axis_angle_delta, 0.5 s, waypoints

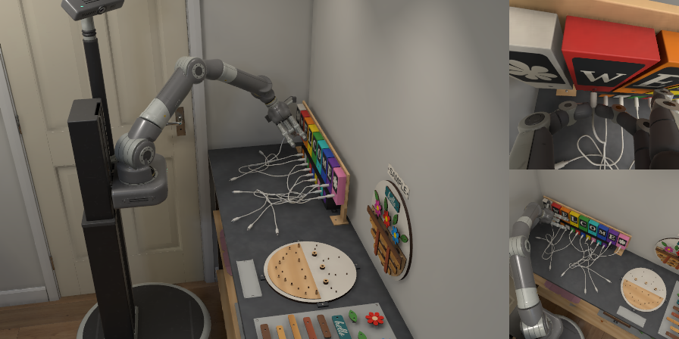R 754 374 979, 55 -9 -83, -1 -99 10, 4, tips 0 -16 159, 30 108 170, 0 11 161, -30 123 159. Base. Camera 214 -1890 2144, 13 85 -50, 99 -16 -1

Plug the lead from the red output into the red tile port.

position: 0.5 -0.3 0.1; rotation: -0.22 -0.06 0.97 1.0; gripper: 0.0; thumb: 0.0 1.0 -0.7; index: 0.0 0.7 -0.5; middle: 0.0 -1.5 -0.9; ring: 0.0 0.5 -0.5
